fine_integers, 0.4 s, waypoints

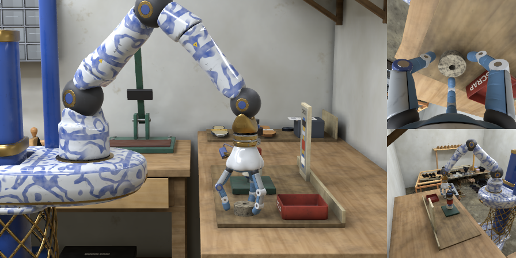R 485 -214 35, 0 0 -100, 100 4 0, 70, tips 0 -43 147, 37 21 146, -37 21 146. Base. Camera 338 -1628 457, 2 99 -16, 100 -2 0
48530,-21398,3502,21776,22633,76,6952,0,-4299,14678,3708,2127,14621,-3672,2149,14618,0,0,0

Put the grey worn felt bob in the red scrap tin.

48535,-21396,3424,21765,22629,74,5310,0,-3199,14678,2808,1627,14721,-2772,1549,14718,1,-5,-3
